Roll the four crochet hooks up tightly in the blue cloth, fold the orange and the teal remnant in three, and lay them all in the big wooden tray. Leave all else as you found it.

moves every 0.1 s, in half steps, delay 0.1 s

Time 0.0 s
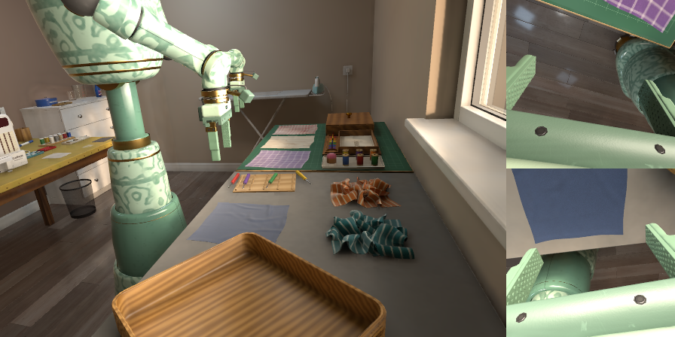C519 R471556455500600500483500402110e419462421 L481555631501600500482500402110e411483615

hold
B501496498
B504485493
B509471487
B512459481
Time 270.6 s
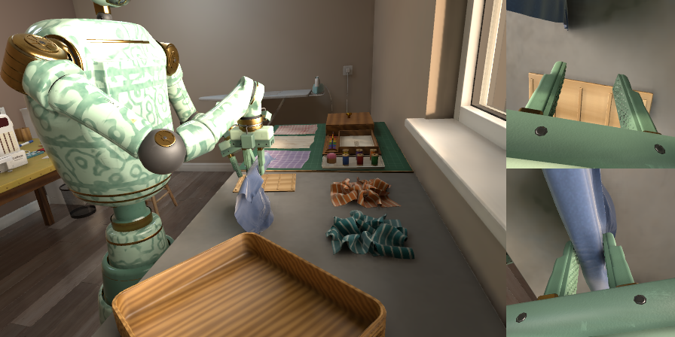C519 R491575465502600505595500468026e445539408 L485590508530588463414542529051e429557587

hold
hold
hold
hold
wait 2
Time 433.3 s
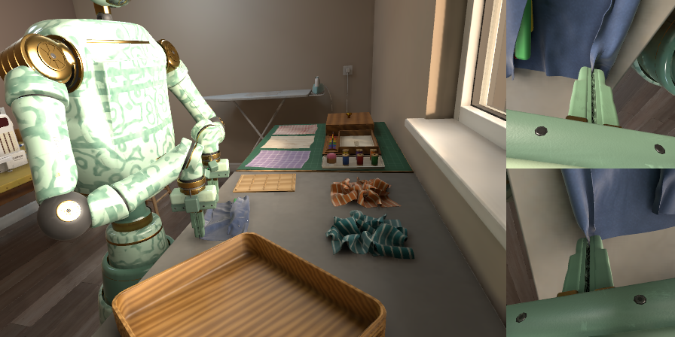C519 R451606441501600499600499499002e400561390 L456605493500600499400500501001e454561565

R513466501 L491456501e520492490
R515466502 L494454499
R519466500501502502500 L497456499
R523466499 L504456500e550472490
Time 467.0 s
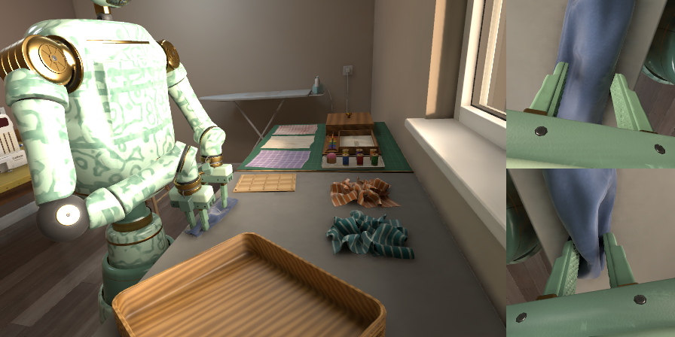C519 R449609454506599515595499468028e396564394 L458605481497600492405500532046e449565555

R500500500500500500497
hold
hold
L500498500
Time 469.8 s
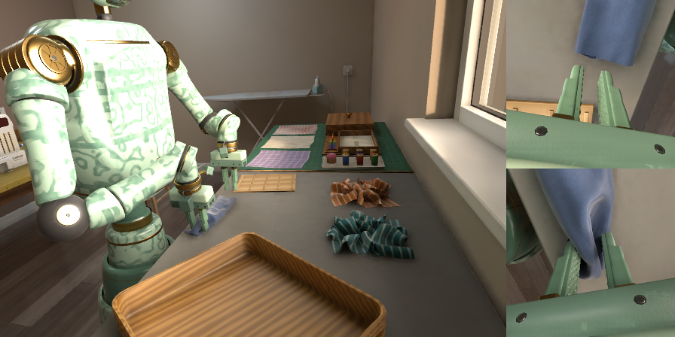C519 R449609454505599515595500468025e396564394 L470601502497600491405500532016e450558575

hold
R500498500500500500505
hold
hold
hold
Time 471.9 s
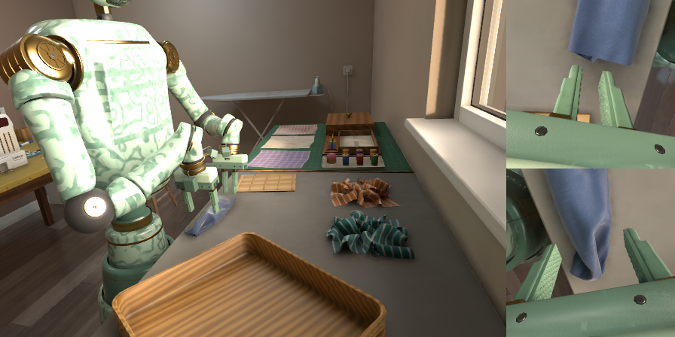C519 R452599462505599512595499468072e406564400 L468605504491597476405500532019e444556583

R508500528498500501503 L499504498496500500500
R511502529 L497504499496500500500
R511502529e511504533 L497504499497500502500
R509502530498500501500 L499504498497500502500
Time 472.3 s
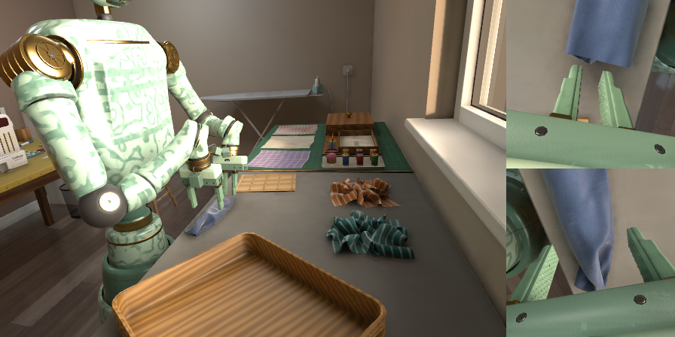C519 R455599468504599511595500468075e410564405 L468607503490596472405500533019e442556584

R508504531498500501504 L499502498496500500500
R508506528 L499504498
R508506523497500499500 L498504497497500502500
R507506519 L496502498497500502500
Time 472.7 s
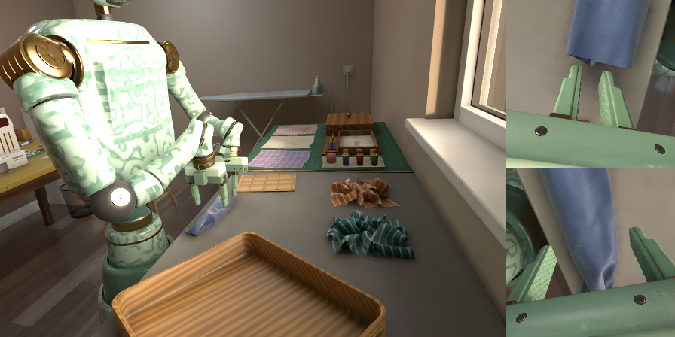C519 R456600474503600509595500468079e413565412 L468608503490595470405500532019e442556584

R504508514500500500503 L496502498
R501510509500500500500 L498504497497500499500
R500514504 L498504494
R501520502 L498504494
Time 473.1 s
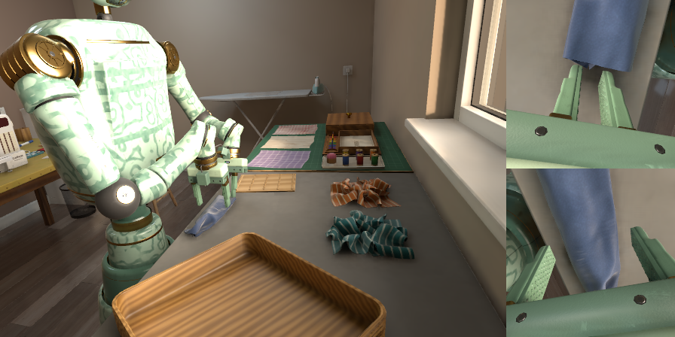C519 R457602477503600508595500468082e414565415 L467608502489594468405500533019e441556584

R501522502 L497502492
R501522502 L497502492
R498520501 L496502493
R498516501 L497502495500500500497
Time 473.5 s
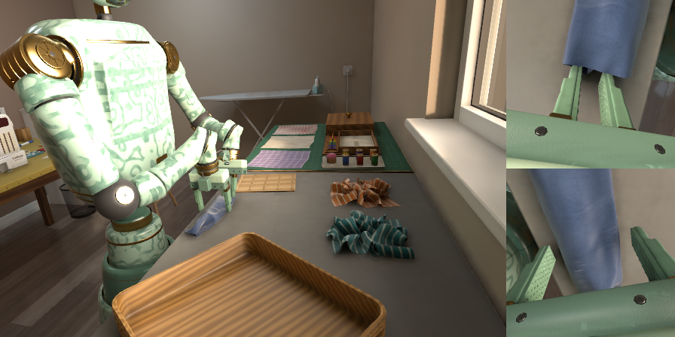C519 R458607477503600508595500468082e414565415 L467609501489594468405500533019e441557583

R499510498 L498500497500500500496
R500504500
L500500500500500500503
hold
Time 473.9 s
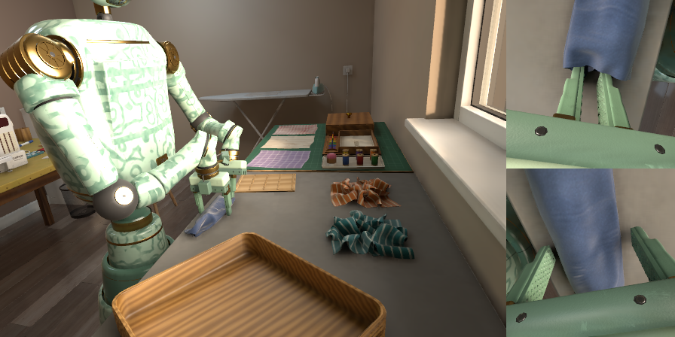C519 R458609477503600508595500468082e413566415 L467609500489594468405500533015e441557582

hold
hold
hold
hold
hold
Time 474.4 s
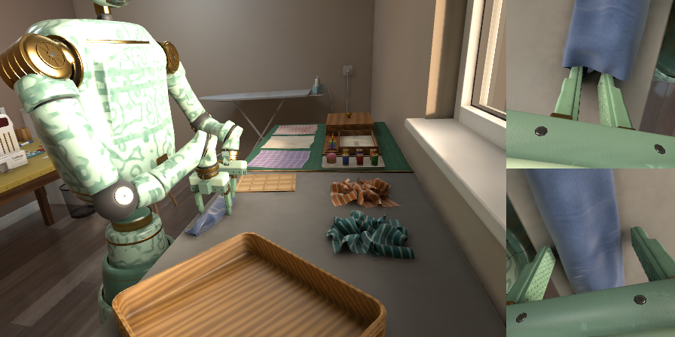C519 R458609477503600508595500468082e413566415 L467609500489594468405500533018e441558582

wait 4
L500500500500500500496
hold
L503500498500500500495
hold
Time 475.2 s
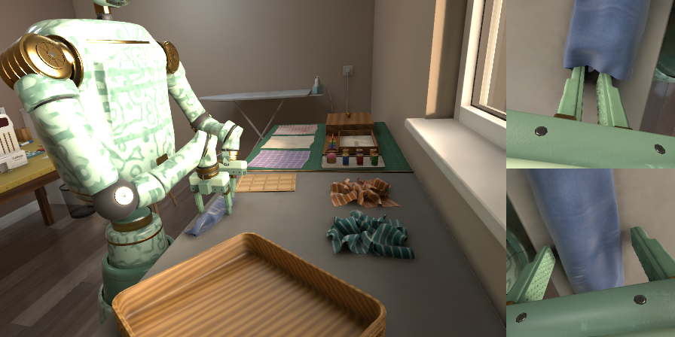C519 R458609477503600508595500468082e413566415 L467610500489594468405500532009e441558582

L503500498500500500497
L504498500
L504498500500500500495
L503500498
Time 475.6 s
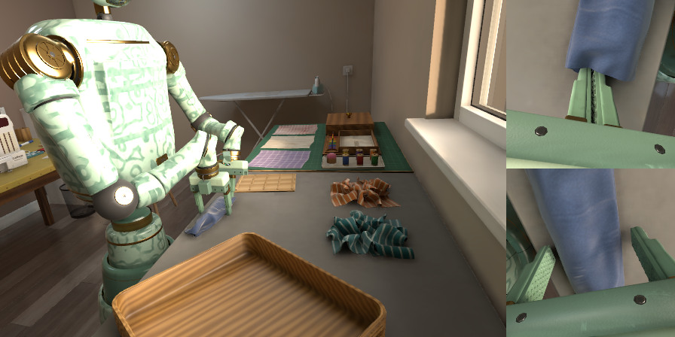C519 R458609477503600508595500468082e413566415 L468609500489594468405500533000e441558582

L503500498
hold
hold
hold
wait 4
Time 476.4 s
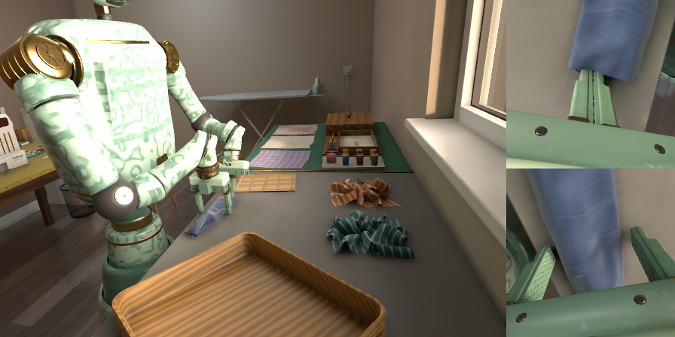C519 R458609477503600508595500468082e413566415 L468610500489594468405500533000e442558582

L496500500500500500510
L494500502500500500514e491504501
L493498504
L494498506500500500504
L498496508
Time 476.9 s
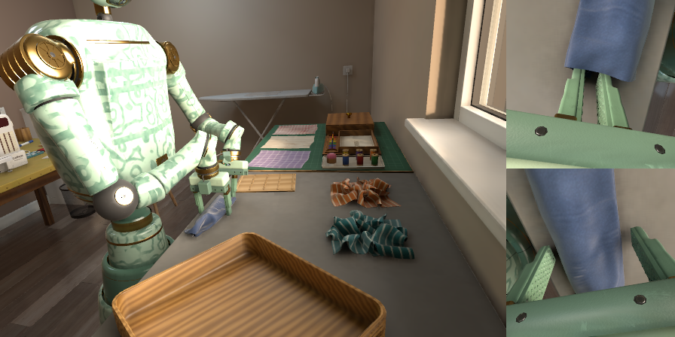C519 R458609477503600508595500468082e413566415 L468609500489594468405500533014e440558582

L502494511500500500509
L504492514
L502488515498498501520
L498480508
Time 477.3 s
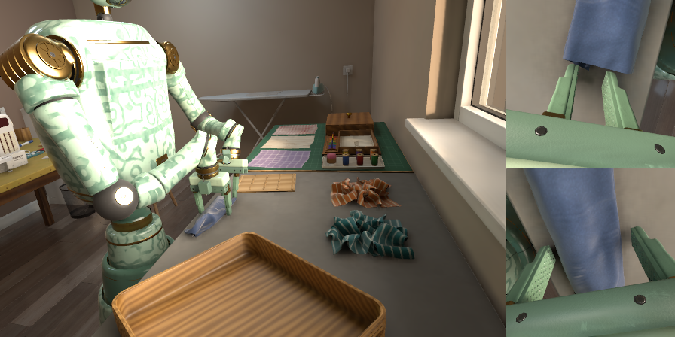C519 R458609477503600508595500468082e413566415 L468608502489594468405500533027e441557584

R499498498502500499500 L494474502500500500520
L492474495
R499500498503500501500 L491478494500500500509
L491488489
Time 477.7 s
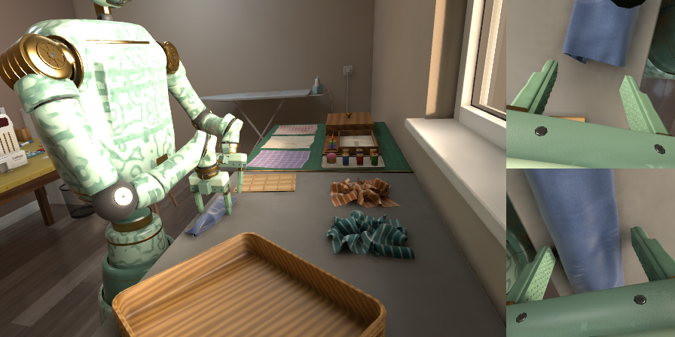C519 R458609477503600509595500468082e413566415 L467604503489594467405500532067e442555586

R497500499502500499500 L489496483500500500507
L489502479
R499500498502500499500 L488502474500500500505
L491504475
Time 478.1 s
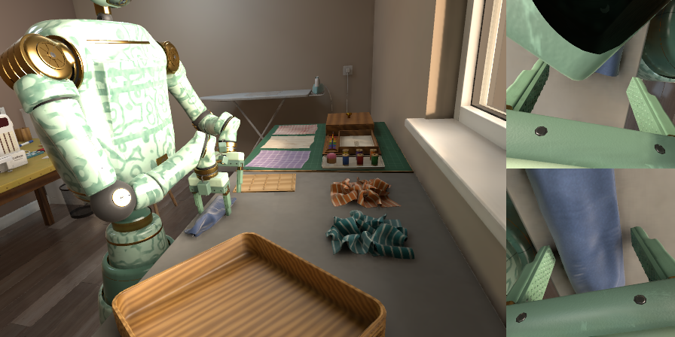C519 R457609477504599510595500468082e412566414 L465602500489594468405500532083e442556584

L494506480e492514479
R500500500 L494512487e489512486
L495516492e491510489
L497520495
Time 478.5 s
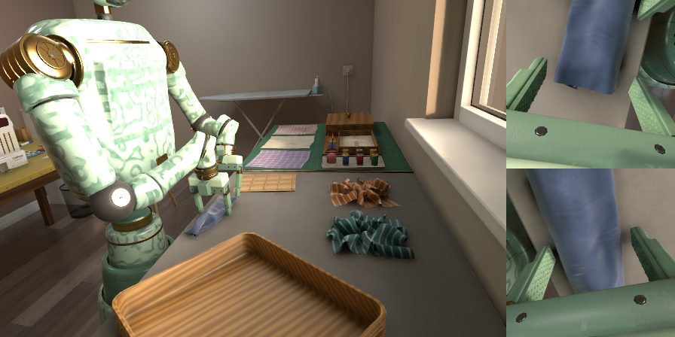C519 R457609477504599511595500468082e412566414 L463604495489594467405500532088e441559580

R500500500 L498520497
L499516498
L500512500
hold
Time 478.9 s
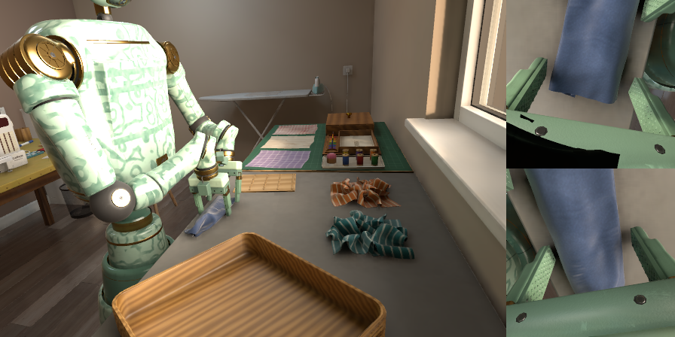C519 R457609477504599511595500468082e412566414 L463608495489594467405500532088e440560578

hold
hold
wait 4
R500502500502500499497 L500500500499500498497
R500502500501500497500 L500500500500500496500
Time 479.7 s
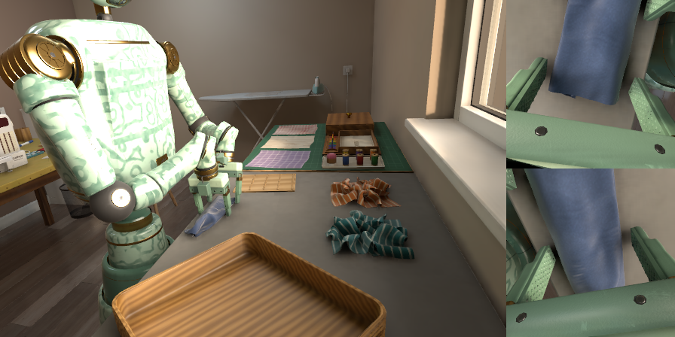C519 R457609477504599511595500468082e412566414 L463609495489594467405500532088e439560578

R497500499500500496497 L500498500500500496497
hold
R500498500501500497497 L500498500498500497497
R500498500500500496500 L500498500500502496500
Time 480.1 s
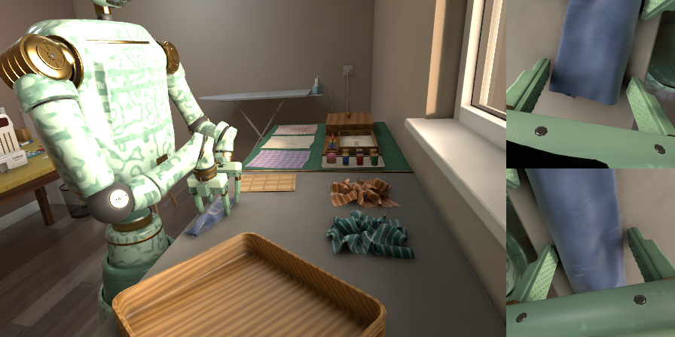C519 R457610477506599511595498468076e411566413 L463609495491594467405502532082e438560579

R500498500500500496497 L500498500500500496497
R500498500498500497500 L500498500498500497500
R500498500498500497497 L500500500498500497497
R500498500500500496500 L500500500500500496500
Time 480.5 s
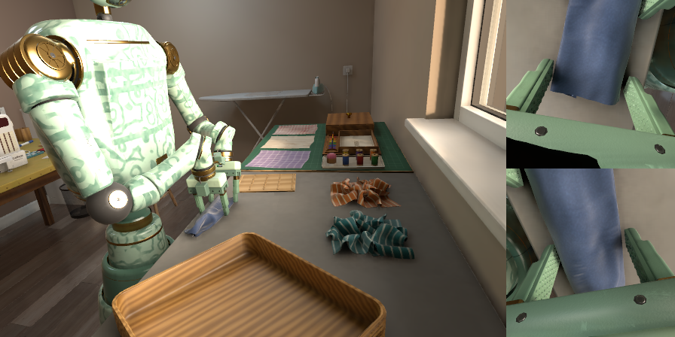C519 R457609477509599510595495468070e411566413 L463608495494594466405505532076e438560580

R498500501500500496497 L497498499500500496497
R498498501
R500498500498500497497 L500498500498500497497
L500498500498500497500
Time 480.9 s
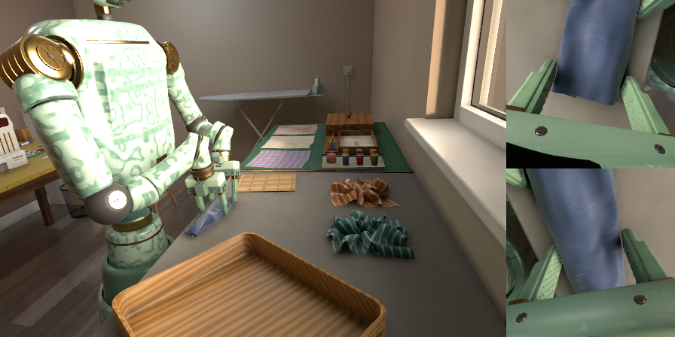C519 R457609477511599510594492468064e410566413 L463608495496594465406508532070e436560580

R498500501500500496497 L500500500500500496497
R498498501500500496500 L500500500500500496500
R500498500498500497497 L500500500498500497497
R500500500498500497500
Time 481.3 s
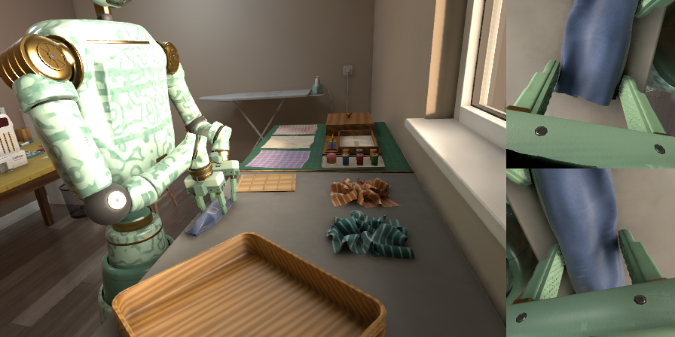C519 R457609477514599509594489468058e410567412 L463608494499593464406511532064e435560581

R500500500498500497497 L500498500500500496497
hold
R500498500501500497497 L497500499499500498497
hold
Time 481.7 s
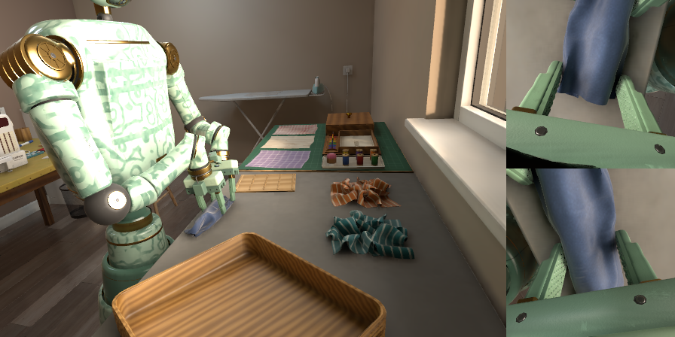C519 R457609477516598508594487468052e409567413 L463608495501593464406514532058e435560581

R499500498500500500497 L500500500500500500497
L500498500
R500500500500500500497 L500498500500500500497
hold
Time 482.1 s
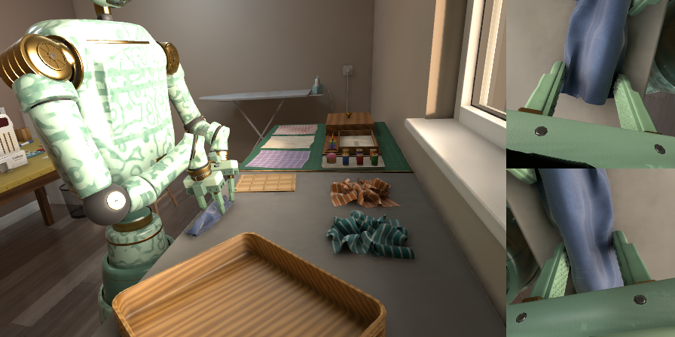C519 R457609477517598508594486468046e409567412 L463608495501593464406514532052e434560581

R498500501500500500497 L500500500500500500497
hold
R500498500500500500497 L500500500500500500497
R500498500
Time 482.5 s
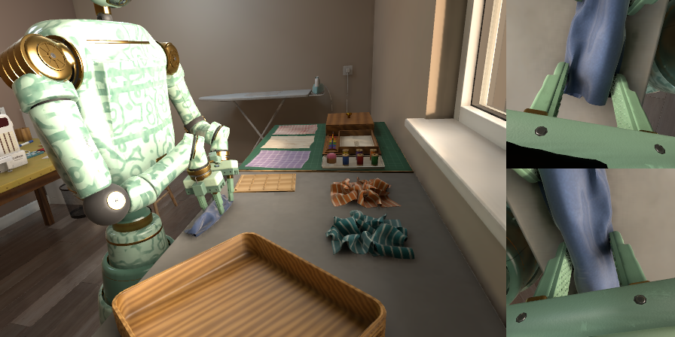C519 R457609477517598508594486468040e409567412 L463608495501593464406514532046e434560581

R500500500500500500497 L500498500500500500497
hold
R500500500500500500497 L499500498500500500497
hold
